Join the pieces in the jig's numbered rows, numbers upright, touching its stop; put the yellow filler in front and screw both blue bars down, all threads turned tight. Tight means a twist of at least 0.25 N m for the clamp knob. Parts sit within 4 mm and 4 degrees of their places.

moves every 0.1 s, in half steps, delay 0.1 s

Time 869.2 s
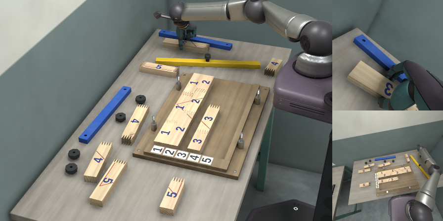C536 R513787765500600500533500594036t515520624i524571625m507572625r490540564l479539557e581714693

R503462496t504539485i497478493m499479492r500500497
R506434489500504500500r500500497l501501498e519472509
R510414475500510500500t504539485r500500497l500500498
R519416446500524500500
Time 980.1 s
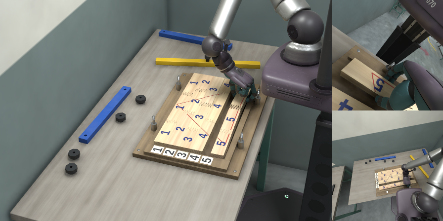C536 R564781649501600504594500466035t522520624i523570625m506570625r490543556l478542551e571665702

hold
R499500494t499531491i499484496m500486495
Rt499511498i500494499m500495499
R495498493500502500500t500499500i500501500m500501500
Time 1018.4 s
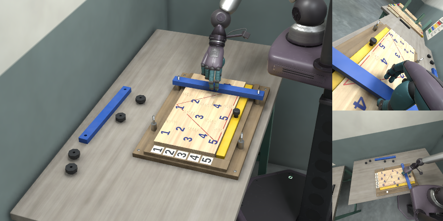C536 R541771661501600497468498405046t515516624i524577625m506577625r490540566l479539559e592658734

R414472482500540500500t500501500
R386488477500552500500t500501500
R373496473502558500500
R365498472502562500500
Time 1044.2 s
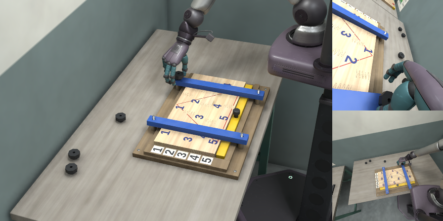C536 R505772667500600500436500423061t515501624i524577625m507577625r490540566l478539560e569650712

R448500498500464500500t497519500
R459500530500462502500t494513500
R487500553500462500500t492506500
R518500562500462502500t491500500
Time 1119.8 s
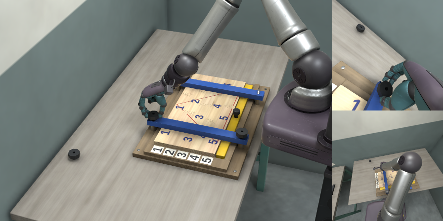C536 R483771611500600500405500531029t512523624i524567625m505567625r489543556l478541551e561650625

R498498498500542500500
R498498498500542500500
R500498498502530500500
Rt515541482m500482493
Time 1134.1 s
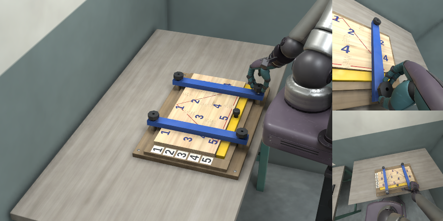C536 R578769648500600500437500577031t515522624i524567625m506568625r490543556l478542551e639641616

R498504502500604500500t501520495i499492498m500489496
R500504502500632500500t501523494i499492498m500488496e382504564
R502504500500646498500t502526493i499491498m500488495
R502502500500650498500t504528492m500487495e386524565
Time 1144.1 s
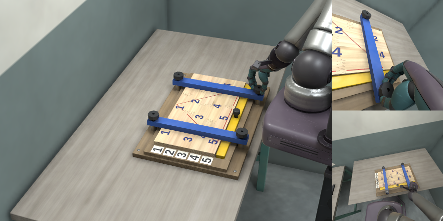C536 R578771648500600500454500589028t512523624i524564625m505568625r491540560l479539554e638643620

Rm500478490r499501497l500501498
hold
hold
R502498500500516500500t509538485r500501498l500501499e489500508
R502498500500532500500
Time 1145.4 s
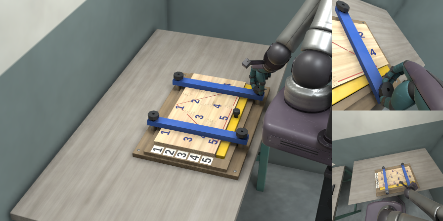C536 R578771648500600500479500598028t512523624i524564625m506568625r490542556l478541551e632644625

R502498498500510500500
R502498498500524500500
R502498498500536500500
R502498498500542500500
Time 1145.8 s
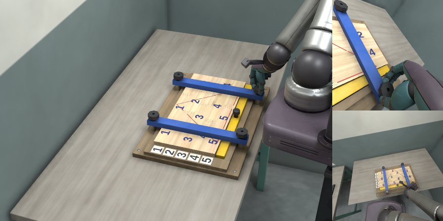C536 R578771648500600500485500599028t513523624i524564625m506568625r490543556l478542551e630645626

R502498498500536500500
hold
hold
Rt512539484
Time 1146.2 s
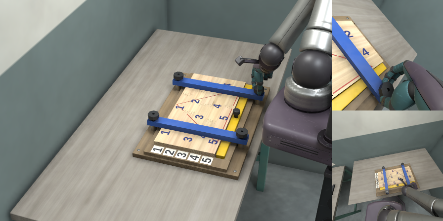C536 R578771648500600500501500600028t512523624i524564625m506568626r490543556l478542551e627645628

hold
hold
R502498498500512500500
R502498498500520500500e492506509
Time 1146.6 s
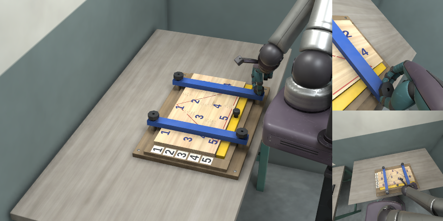C536 R578771648500600500502500600028t512523624i524564625m506569626r490543556l478542551e626645629

R502498498500526500500t513539484m499477489
R501498496500524500500
R501498496500518500500
hold
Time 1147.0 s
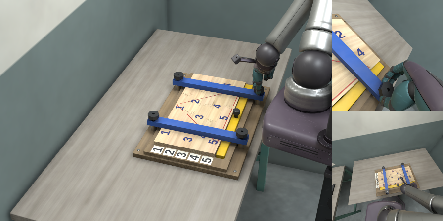C536 R578771649500600500514500599028t512523624i524564625m505568625r490543556l478542551e625646630

hold
hold
R501498496500512502500
R501498496500520502500t514539484
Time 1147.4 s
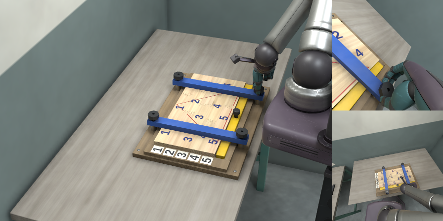C536 R578771649500600500516499599028t512523624i524564625m505569625r490543556l478542551e624647631

R501498496500526500500
R501498496500526500500
hold
hold
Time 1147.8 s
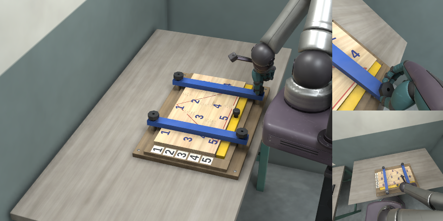C536 R578771649500600501527499596028t512523624i524564625m505569626r490543556l478542551e622647632

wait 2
Rt512530490i497486495m500482492
R501496496t504511498i499495499m500493498
Rt500499500i500501500m500501500
R501496496t500497500i500503500m499503500
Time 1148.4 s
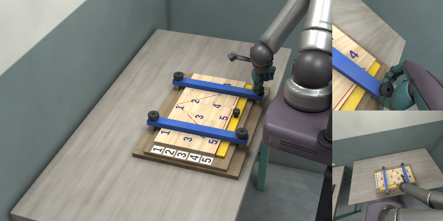C536 R578771649500600501529499596030t512522624i524565625m506570626r490543556l478542551e621647632

R501496496t500495500i500505500m499504500
R501494496t502485499i500517500m500515499r500500503l501498503
R500486498t503487500i500521499m501515499r500499504l501497505
R500472498t503493500i499513499m501508499r500498507l500499503
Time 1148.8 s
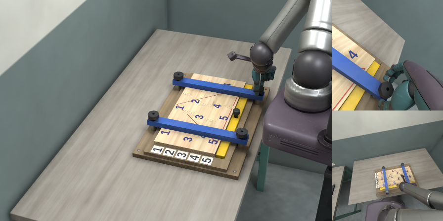C536 R578770648500600500531500595052t513512624i525578625m505581626r490542558l478541552e621647632

R500446498i499503500l500499505e507446442
R500422498m500498500r500501503e506422412
R500400498i500498501r500500502l501499504e502400375
R500386498t500501500r500500502e491392343
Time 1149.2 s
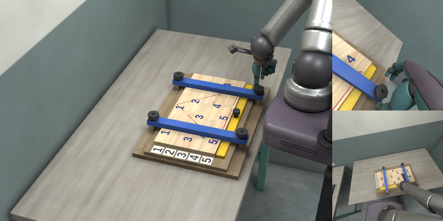C536 R578760648500600500531500595061t515508624i524585625m506584625r490541564l478539559e622635620

R500386498
R500394498498500500500r500499501e454410320
R500416498e442434343
R498440500e441456377
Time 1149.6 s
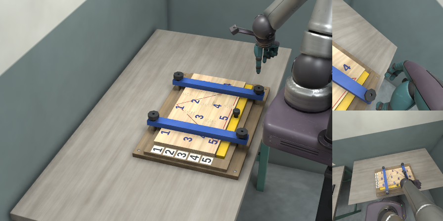C536 R578744648500600500531500595060t515509624i524584626m506584625r490540566l479539560e619623599

R498466500e460476425
Re477490464
R502494500
hold
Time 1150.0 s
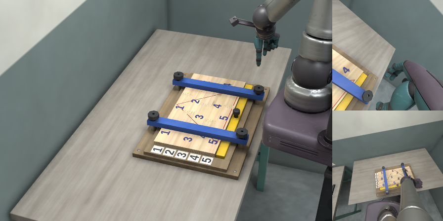C536 R578738648500600500531500595060t515509624i524584626m506584625r490540566l479539560e611617583

hold
hold
hold
hold
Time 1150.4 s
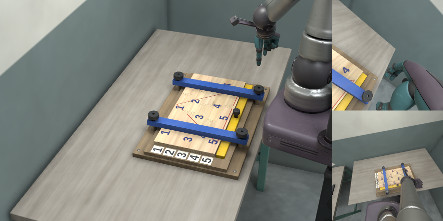C536 R578738648500600500531500595060t515509624i524584626m506584625r490540566l479539560e611617582

hold
hold
hold
hold
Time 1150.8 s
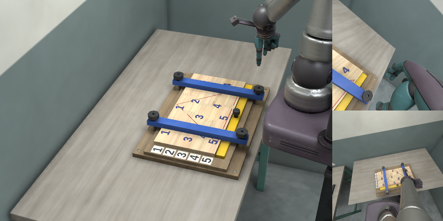C536 R578738648500600500531500595060t515509624i524584626m506584625r490540566l479539560e611617582

done
